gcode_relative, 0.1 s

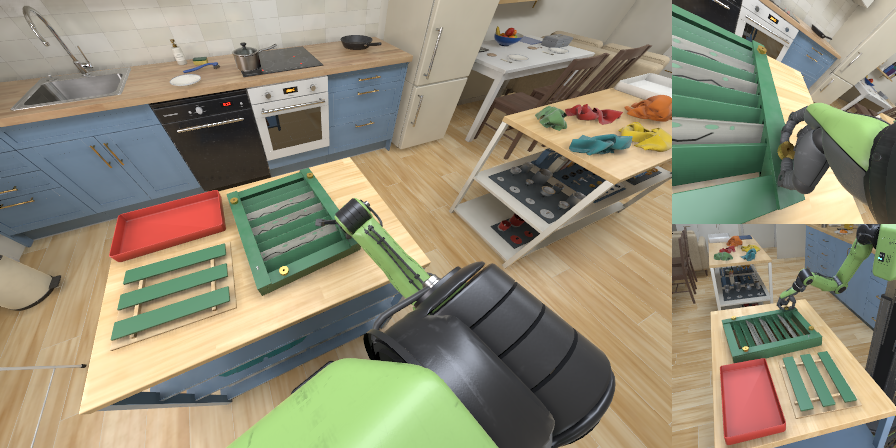R 454 -327 53, 0 0 -100, 75 -66 0, 8, tips 11 31 106, 24 63 109, 6 44 71, -10 41 64. Base. Head -35 52. Camera 112 -42 650, 51 -35 -79, -57 -82 0

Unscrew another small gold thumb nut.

G91 G1 X0.0 Y0.0 Z0.0 A0.0 B0.0 C0.0 S0.0
M100 (index) 1.6 -1.5 0.0
